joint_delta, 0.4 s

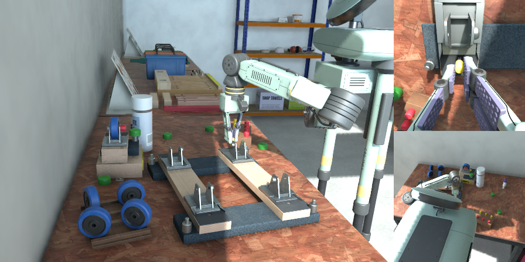R joints -75 105 66 126 -116 -100 24, 565 49 102, 0 0 -100, 98 17 0, 12. Torso joints 615. Base. Camera 865 1224 513, -14 -94 -31, -99 14 3

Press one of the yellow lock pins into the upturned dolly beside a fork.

R499484522517524512495488 B500500500
